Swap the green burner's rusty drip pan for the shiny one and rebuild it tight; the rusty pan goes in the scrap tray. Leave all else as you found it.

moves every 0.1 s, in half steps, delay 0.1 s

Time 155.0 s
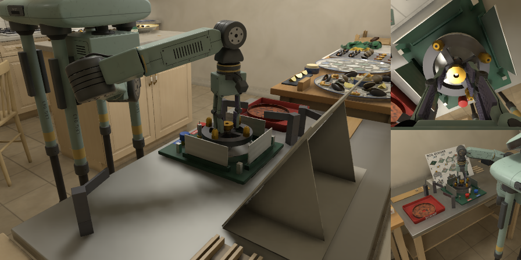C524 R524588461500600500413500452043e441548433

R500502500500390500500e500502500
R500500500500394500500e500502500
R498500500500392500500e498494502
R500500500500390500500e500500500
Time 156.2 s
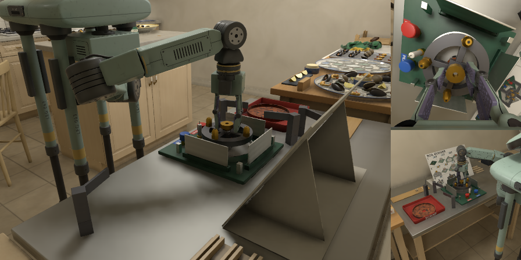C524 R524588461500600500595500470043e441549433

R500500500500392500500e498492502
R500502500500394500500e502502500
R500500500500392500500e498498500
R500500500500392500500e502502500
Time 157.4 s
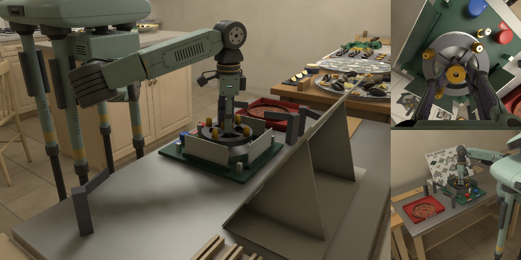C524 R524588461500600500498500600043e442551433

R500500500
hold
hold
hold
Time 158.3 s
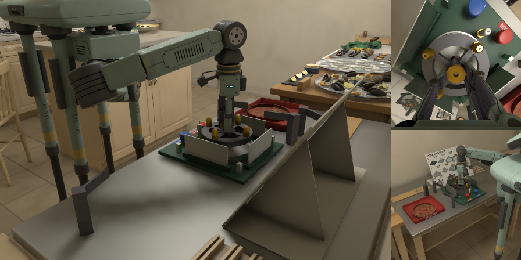C524 R524588461500600500498500600034e442551433

R500500500500590500500
R500500500500608500500
R500500500500608500500e484450518
R500500500500608500500
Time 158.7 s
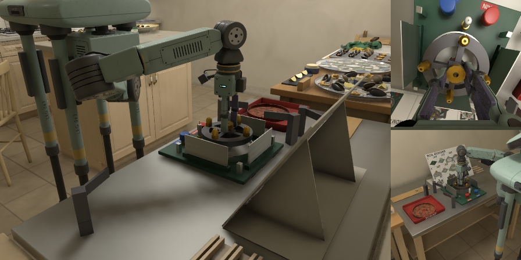C524 R524588461500600500549500587034e440546434

R500500500500608500500e495482507
R500500500500608500500e498492504
R500500500500608500500e500502500
R500500500500610500500e502502500
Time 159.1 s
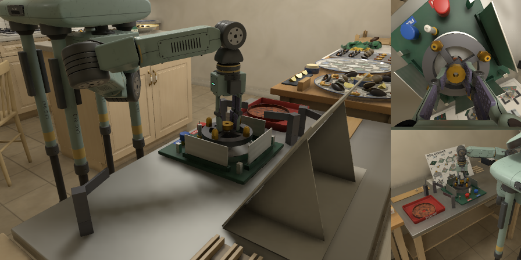C524 R524588461500600500597500526034e438540436

R500500500500608500500e502504498
R500500500500608500500e500496502
R500500500500608500500e502500500
R500500500500608500500e504506498
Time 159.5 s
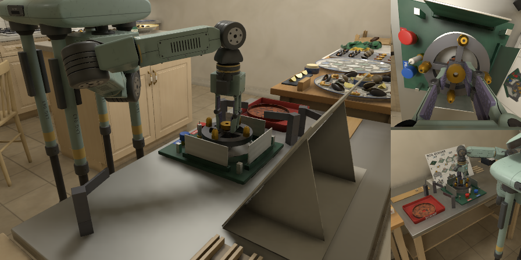C524 R524588461500600500585500448034e438540436

R500500500500610500500e502502500
R502500500500608500500e502500500
R502500500500610500500e500496502
R502500500500610500500e500498500
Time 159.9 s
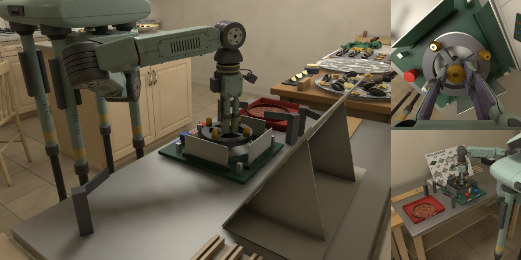C524 R524588461500600500522500403034e438540436

R502500500500608500500e500496502
R502500500500610500500e502506498
R502500500500610500500e500496502
R502500498500608500500e500500500
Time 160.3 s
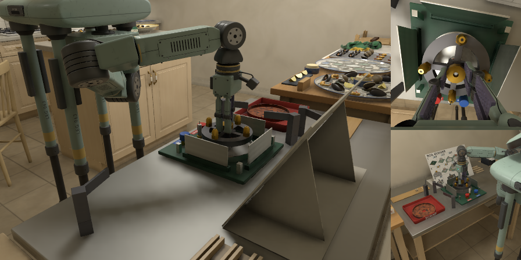C524 R524588461500600500444500417034e438540436

R502500498500608500500e500502498
R502500498500608500500e502504498
R502500498500610500500e500498500
R500500498500608500500e500502500
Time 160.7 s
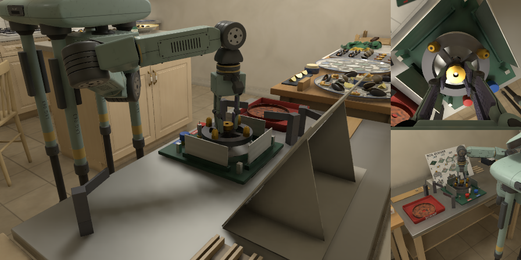C524 R524588461500600500401500483034e438540436

R500500498500610500500
R500500498500608500500e497486506
R500500498500604500500e498494502
R500500498500566500500
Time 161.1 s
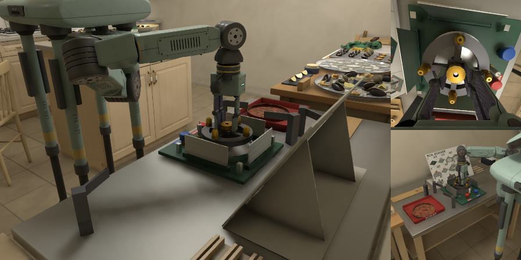C524 R524588461500600500419500558034e437538437

hold
hold
hold
R500500498500500500510
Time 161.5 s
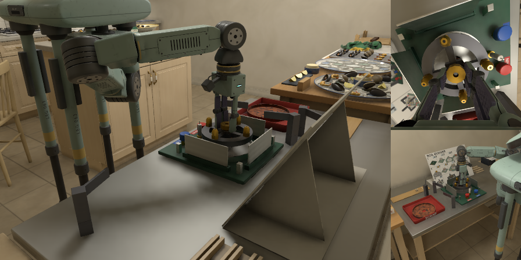C524 R524588461500600500439500579034e437538437

R500500498500500500509
hold
hold
R500500502500476500500
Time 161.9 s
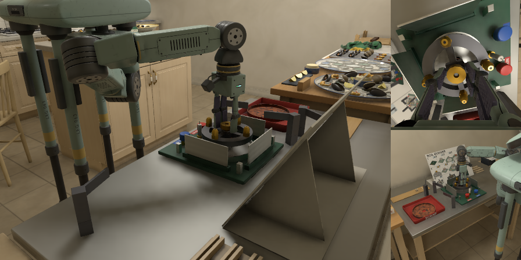C524 R524588461500600500439500579044e437538437

R500500502500434500500
R500500500500404500500e512546481
R500500500500396500500
R500500500500396500500
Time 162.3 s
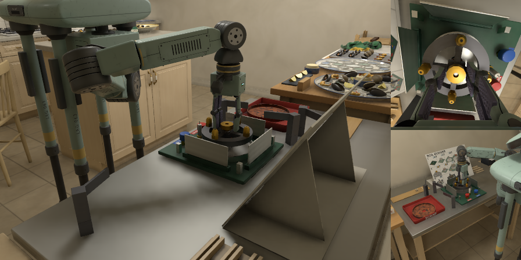C524 R524588461500600500408500540044e439543435

R500500500500394500500e509522493
R500500500500394500500e504508498
R500500500500394500500e500500500
R500500500500392500500e498498500
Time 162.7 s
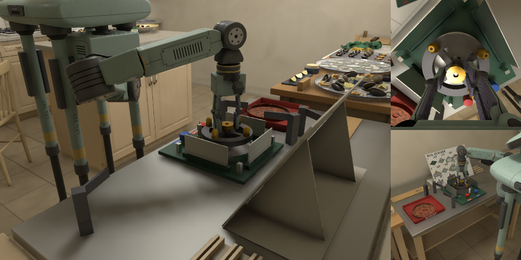C524 R524588461500600500407500463044e440548433

R500500500500394500500
R500500500500394500500e500500500
R500502500500394500500e498500500
R500500500500394500500e496490502
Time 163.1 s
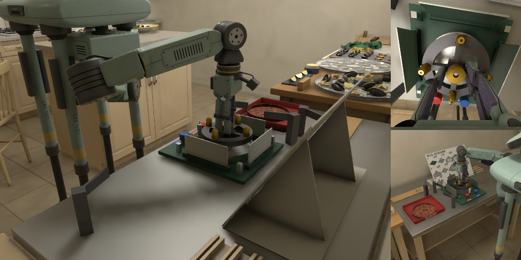C524 R524588461500600500460500408044e441549433

R500500500500392500500e500500500
R500500500500394500500e496492502
R500500500500394500500
R500498500500394500500e500500500
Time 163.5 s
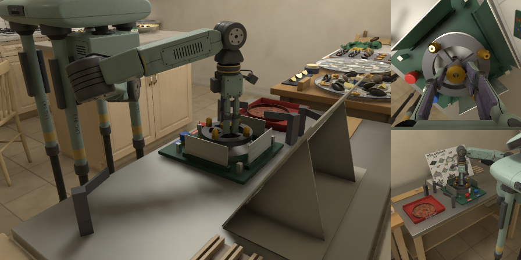C524 R524588461500600500537500407044e440548433

R500500500500394500500e500500500
R500500500500394500500e496496500
R500502500500394500500e500500500
R500500500500396500500e502502500
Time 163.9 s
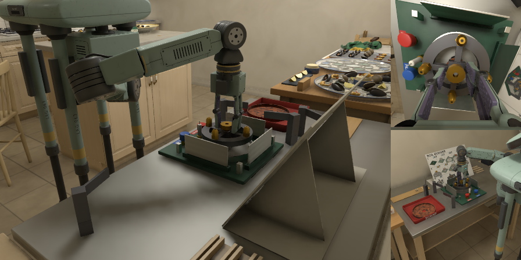C524 R524588461500600500592500461044e441548433

R500500500500396500500e502502500
R500500500500396500500e500500500
R500500500500394500500e502496502
R500500500500396500500e502496502
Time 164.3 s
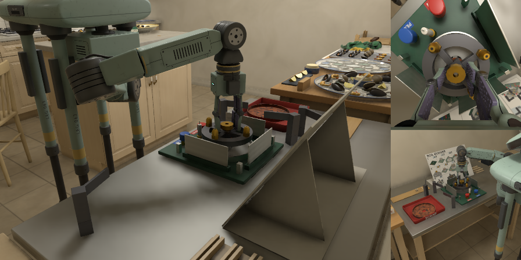C524 R524588461500600500593500538044e441549433

R500500500500396500500e500496502
R500500500500394500500e504508498
R500500500500394500500e500500500
R500500500500416500500
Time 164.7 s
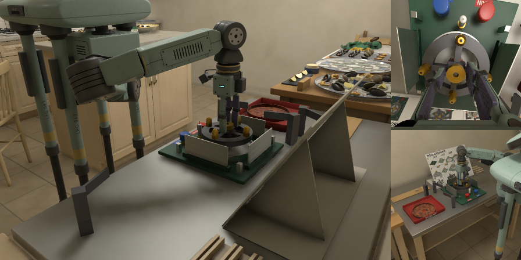C524 R524588461500600500539500592044e441549433

R500500500500460500500e500500500
hold
hold
R500500500500500500485
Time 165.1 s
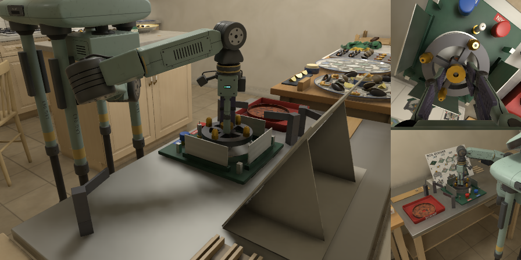C524 R524588461500600500512500599044e441549433

hold
hold
hold
hold
